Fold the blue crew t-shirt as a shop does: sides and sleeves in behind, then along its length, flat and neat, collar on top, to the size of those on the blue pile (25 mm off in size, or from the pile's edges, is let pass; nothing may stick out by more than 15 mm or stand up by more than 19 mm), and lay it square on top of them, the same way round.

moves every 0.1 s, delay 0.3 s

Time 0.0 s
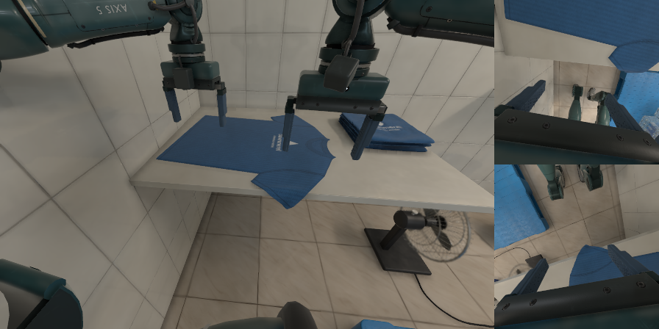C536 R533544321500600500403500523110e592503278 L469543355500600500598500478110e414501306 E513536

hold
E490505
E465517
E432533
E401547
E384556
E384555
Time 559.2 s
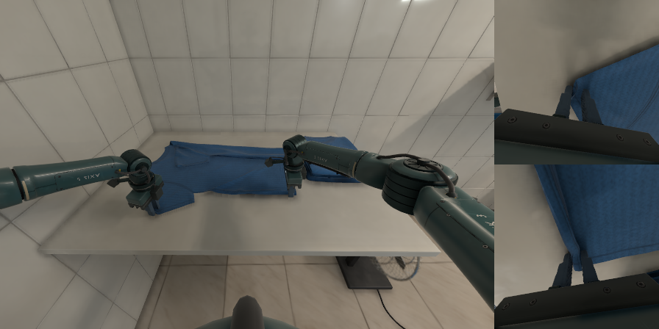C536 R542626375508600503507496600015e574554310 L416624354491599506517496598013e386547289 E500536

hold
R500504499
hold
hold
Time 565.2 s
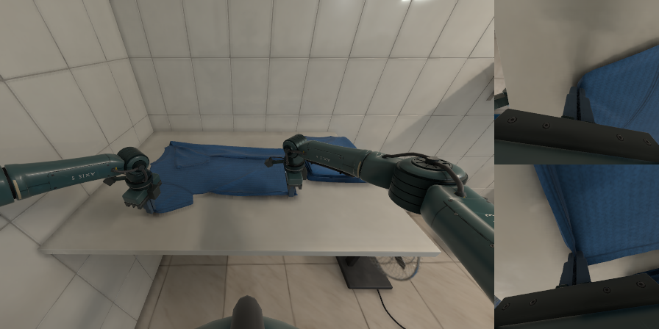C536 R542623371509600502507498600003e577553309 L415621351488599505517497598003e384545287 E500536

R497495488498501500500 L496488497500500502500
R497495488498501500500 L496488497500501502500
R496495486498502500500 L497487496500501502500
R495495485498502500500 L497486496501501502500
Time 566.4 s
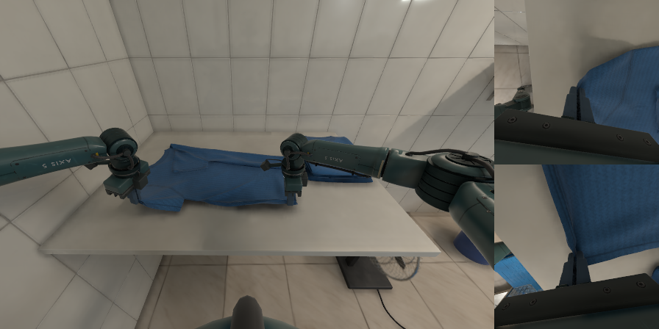C536 R536616353508599494513505599003e586549306 L410603347478597507521498598003e380538282 E500536

R495496483499501501500 L496487500500501503500
R495496484498502501500 L496487500500502502500
R495497484 L496488500500501502500
R495497484499501500500 L497488500501501502500
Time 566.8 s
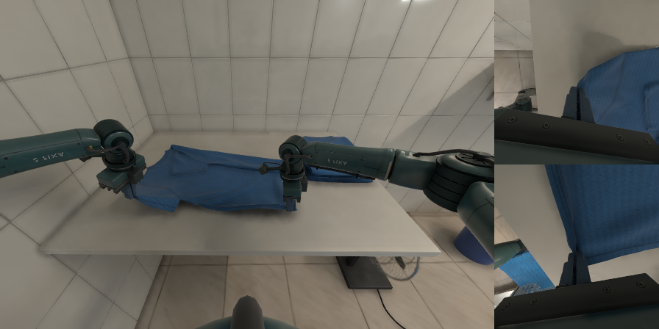C536 R534615345508599492515506599003e589548305 L409597347475596508523497597003e380536281 E500536

R496497485499501500500 L497488501501501502500
R495497486499501500500 L497489500500501502500
R495498487499501500500 L497490500500501502500
R496498487499501500500 L497490500501502502500
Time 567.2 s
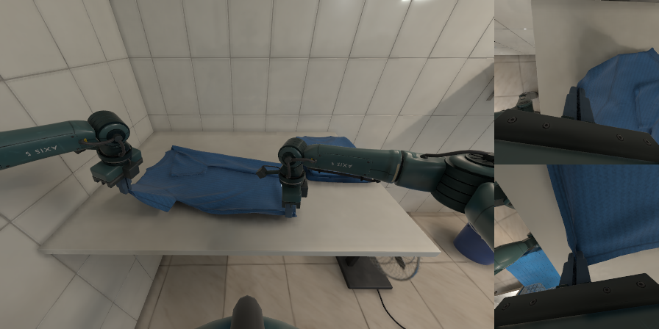C536 R532613338507599491517508598003e590548304 L407592347472596510525497597003e379534280 E500536

R497498487499501500500 L497490500
R496498489 L498491500500501501500
R496498490499501500500 L498493500500501502500
R497498490 L498494500
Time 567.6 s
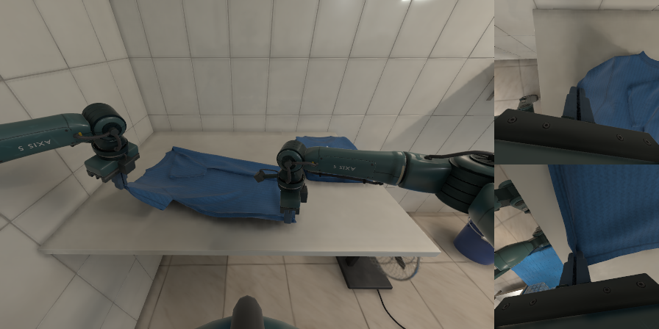C536 R530612332507599490519509598003e591548304 L406588347470595511527497596003e379533279 E500536

R497499491500501500500 L498494500500501501500
R497499493 L498494501
R498500495 L499496500
R499500497 L500498500
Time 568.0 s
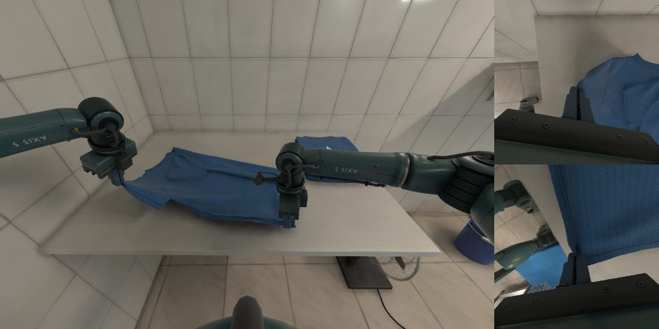C536 R528612328507599489520509598003e592548304 L405585347469594512528498596003e379532279 E500536

hold
hold
hold
hold
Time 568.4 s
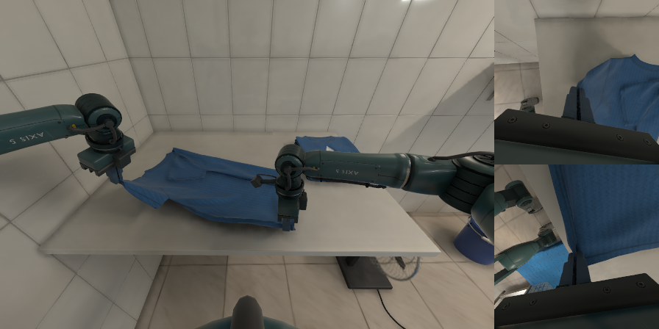C536 R528611327507599489520509598003e592548304 L405583347468594512529498596003e379532279 E500536

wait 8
R500499500 L499497499500500501500
R499498500500501501500 L498494498500500502500
R498497500 L498492497499500502500
R498497500 L498491496498500502500
R497497500 L498489496497500502500e502492500
R497496500 L497488496497499502500
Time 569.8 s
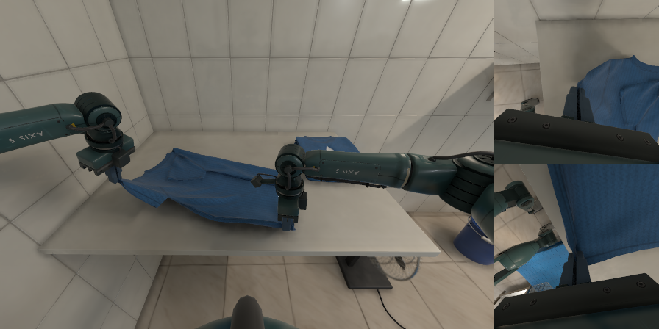C536 R527611327506599489521509597003e592548304 L404582346467594511529498596003e379531279 E500536

R498496500 L497487496498499503500
R498497500 L497488495497499503500
R497497500 L497488495497499503500
R497497500 L497489496497500503500
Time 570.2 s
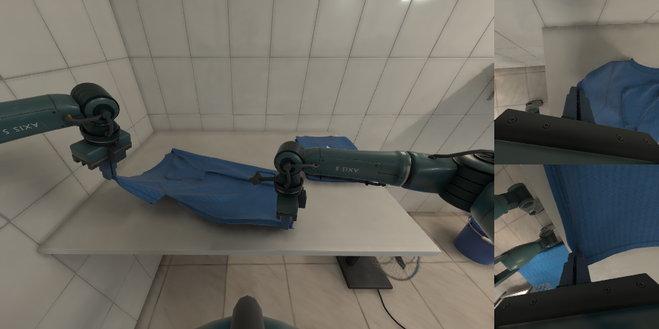C536 R526609327506599489521509597003e591547304 L403577344464593507528503596003e380528279 E500536

R498498499 L498490496497500503500
R499499500 L498491497497499502500
R499499500 L498493497498499502500
R499498500 L498495498e501493499
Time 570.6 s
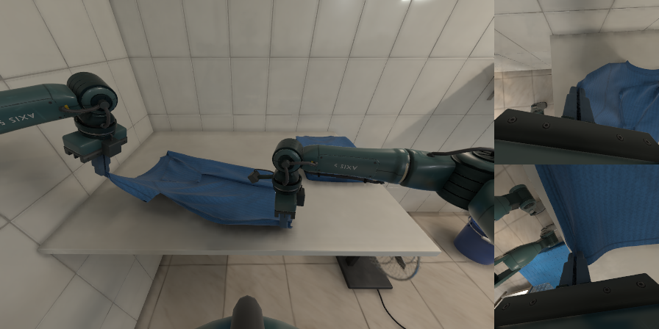C536 R525608327506599489521509597003e590546304 L402572342460591503527508596003e381526280 E500536

R499499500 L499497499499500501500
hold
hold
hold
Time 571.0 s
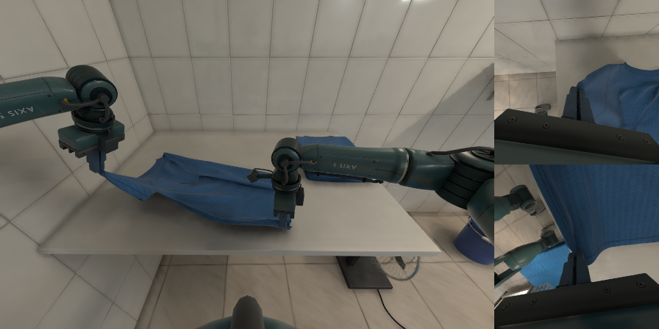C536 R525607327506599489521509597003e590546305 L401569341458591501526511596003e382524280 E500536

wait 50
R500498500500501500500 L501500502500500499500
R501497500500502500500 L502500506
R502496501500502500500 L502501509500500499500
R502495502500502500500 L503501510500501498500
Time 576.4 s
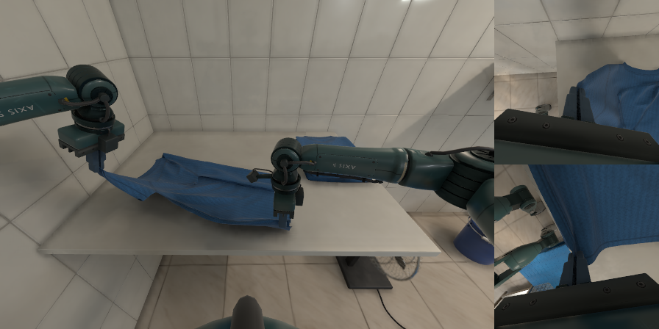C536 R525607327506599489521509597003e590546305 L401569341458591500526512596003e382524280 E500536

R502494502499502500500 L503501511500501498500
R502494502499502500500 L504501512500500498500
R502495503499502500500 L505501514500500498500
R503495504499503500500 L505502515500501498500
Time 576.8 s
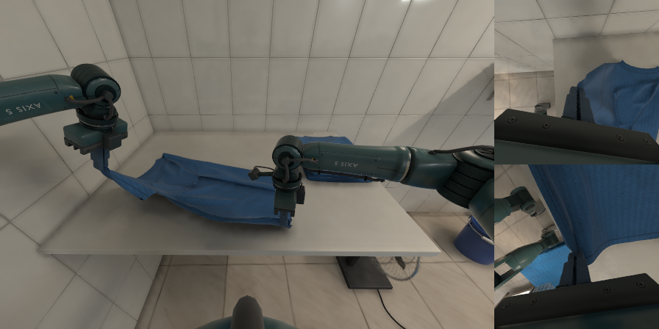C536 R525605327506599489524509597003e591545304 L402569345460592501527511596003e384524283 E500536

R503495504 L505503516500501497500
R503496504498502500500 L505503516501500497500
R503497504 L505503517501500498500
R503498505498501501500 L505504517500501498500
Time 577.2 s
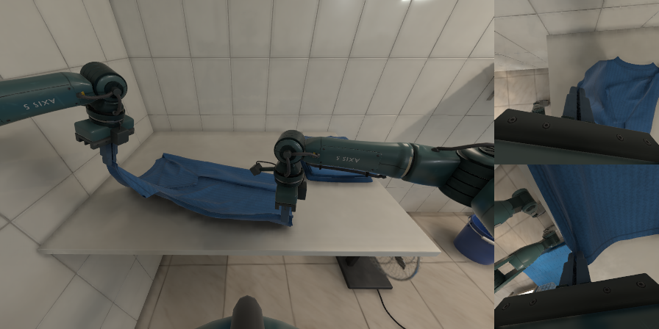C536 R527603329505599487527511596003e591544304 L404570351463593500528511596003e388524287 E500536

R503499505498501501500 L505504517500500497500
R503500505498500501500 L505505517501500497500
R503500506498500501500 L505505516501500498500
R504500506497500500500 L505505516500500498500
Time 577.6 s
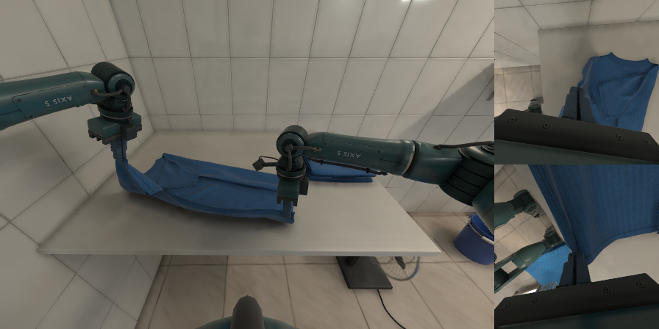C536 R528602331504599485528514595003e591544304 L407572359467594501528509595003e393525292 E500536

R504501506497500500500 L505506516500500498500
R503501506497500501500 L504507515501500498500
R502500505 L504506513501500498500
R502500505498500501500 L504506512500500498500
